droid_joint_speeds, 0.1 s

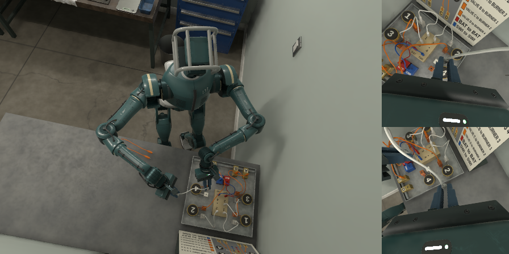R joints 98 49 -89 88 103 -63 -14, 581 -184 1035, 35 45 -82, 79 -61 0, 11. L joints 100 10 -98 85 65 -77 82, 581 -17 1004, 60 2 -80, 3 -100 0, 11. Torso joints 365. Base. Camera 727 -292 2203, -37 20 -91, 23 96 12

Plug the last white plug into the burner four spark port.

[-0.07, -0.02, -0.01, 0.00, -0.05, 0.07, 0.01, 1.00, -0.09, 0.04, -0.05, 0.06, -0.11, 0.05, 0.07, 1.00, 0.000, 0.000, 0.000, 0.00]
